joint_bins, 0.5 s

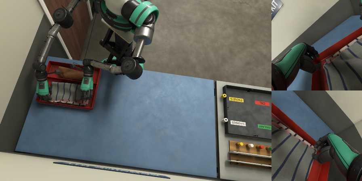R joints 75 2 -86 25 101 -37 -32, 681 -9 885, 6 5 -100, 72 68 8, 19, tips 15 30 124, 21 64 125, 4 64 125, -13 64 121, -28 67 109. L joints 85 31 -116 104 22 -95 126, 523 167 906, 33 23 -92, -73 -55 -40, 22, tips 15 -28 124, 21 -65 125, 4 -65 125, -13 -66 122, -28 -67 110. Torso joints 326. Base. Camera 652 630 2083, -31 -19 -93, -67 74 7

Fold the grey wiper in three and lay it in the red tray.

133 160 124 183 114 143 158 59 128 127 128 128 129 128 128 129 128 128 130 128 128 129 128 139 144 133 148 133 133 115 58 128 128 128 128 128 128 128 127 128 128 127 128 128 127 128 128 128 128 128
